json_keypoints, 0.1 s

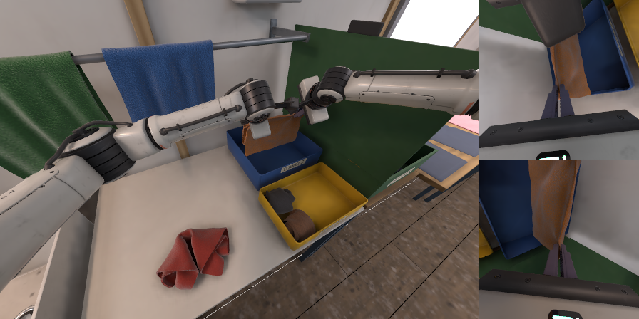R 719 -224 1045, 74 -3 -67, 65 28 70, 6. L 647 -56 1046, 74 -9 -66, -66 -27 -70, 6. Base. Head 0 45. Camera 151 0 1358, 71 0 -71, 0 -100 0
{"right": {"points": [630.0, -220.4, 1125.6, 710.0, -227.5, 1035.5, 727.1, -220.3, 1053.9]}, "left": {"points": [557.9, -45.6, 1125.0, 638.8, -59.9, 1036.6, 655.7, -53.0, 1054.7]}, "base": [0.0, 0.0, 0.000], "head": [0.000, 0.787]}

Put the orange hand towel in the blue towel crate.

{"right": {"points": [654.4, -236.5, 1120.9, 736.4, -239.2, 1032.4, 752.5, -231.6, 1050.7]}, "left": {"points": [575.3, -64.1, 1119.4, 659.1, -75.4, 1033.4, 674.9, -68.1, 1051.5]}, "head": [0.002, 0.787]}
